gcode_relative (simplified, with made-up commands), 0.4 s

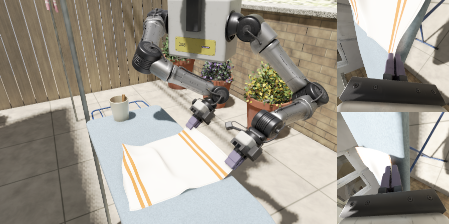R 358 125 916, 63 -39 -67, -57 36 -74, 2. L 495 345 915, 63 -40 -67, -57 36 -74, 2. Base. Camera 1119 500 1444, -74 -47 -48, -53 85 -2

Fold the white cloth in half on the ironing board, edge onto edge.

T1 G91 G1 X30.2 Y-19.0 Z62.9 A-0.4 B-0.6 C0.1 S0.0
T2 G91 G1 X30.1 Y-19.4 Z62.9 A-0.4 B-0.8 C0.0 S0.0
